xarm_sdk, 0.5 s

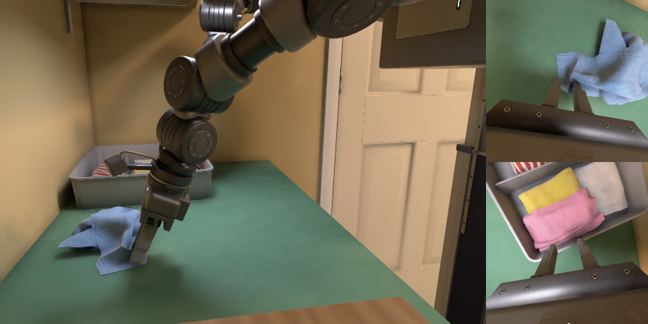R 581 -264 165, 26 -20 -94, -9 -98 19, 40. L 700 124 22, 41 -3 -91, 6 -100 5, 23. Base. Camera 617 674 301, -16 -96 -24, -99 16 0
right.set_servo_cartesian([580.6, -264.2, 165.0, 168.8, -15.6, -2.3])
right.set_gripper_position(309)
left.set_servo_cartesian([699.6, 123.9, 22.2, 176.6, -24.0, 4.8])
left.set_gripper_position(181)
base.move(0.0, 0.0, 0.0)

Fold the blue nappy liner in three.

left.set_servo_cartesian([698.8, 124.1, 22.0, 176.7, -24.0, 4.7])
left.set_gripper_position(42)
